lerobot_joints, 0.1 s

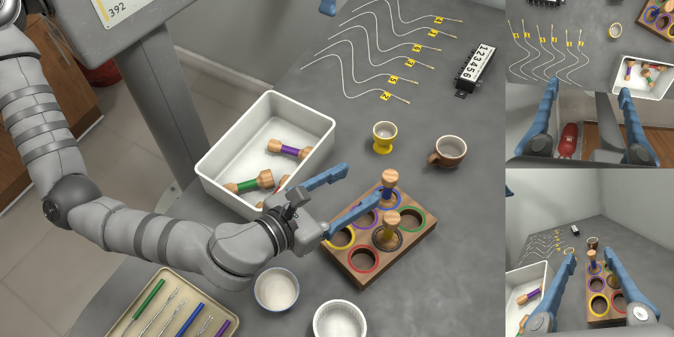R joints 48 19 -37 70 -96 76 -89, 650 20 179, 10 96 -27, 99 -11 0, 60. L joints 106 63 -84 122 -119 129 -155, 404 280 308, 0 0 -100, 15 -99 0, 124. Camera 898 -313 860, -49 29 -82, 67 73 -14
{"right_j1.pos": 47.7, "right_j2.pos": 19.0, "right_j3.pos": -36.7, "right_j4.pos": 70.1, "right_j5.pos": -96.3, "right_j6.pos": 75.6, "right_j7.pos": -88.7, "right_grip.pos": 48, "left_j1.pos": 106.3, "left_j2.pos": 62.5, "left_j3.pos": -84.2, "left_j4.pos": 122.5, "left_j5.pos": -118.7, "left_j6.pos": 129.0, "left_j7.pos": -155.1, "left_grip.pos": 100}

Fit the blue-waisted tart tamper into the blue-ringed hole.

{"right_j1.pos": 49.1, "right_j2.pos": 20.6, "right_j3.pos": -36.4, "right_j4.pos": 72.6, "right_j5.pos": -96.2, "right_j6.pos": 76.5, "right_j7.pos": -85.9, "right_grip.pos": 49, "left_j1.pos": 106.3, "left_j2.pos": 62.6, "left_j3.pos": -84.2, "left_j4.pos": 122.5, "left_j5.pos": -118.7, "left_j6.pos": 129.0, "left_j7.pos": -155.2, "left_grip.pos": 100}
